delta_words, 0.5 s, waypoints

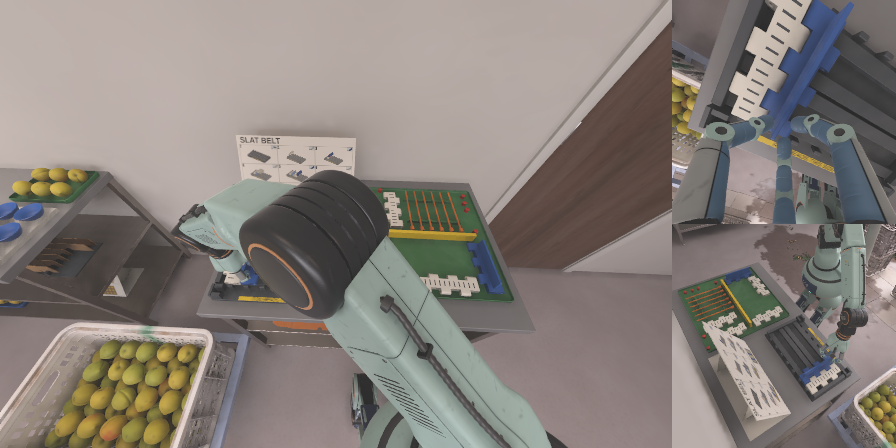R -271 606 301, -1 99 16, 100 2 -6, 22, tips 0 -22 146, 15 9 146, -15 9 146. Base. Head 2 53. Camera 1498, 0 79 61, 100 0 0

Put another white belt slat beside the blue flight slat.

R right 1 up 9 away 1 tipaway 0 open 9t500496500i507504500m493504501 B500500500
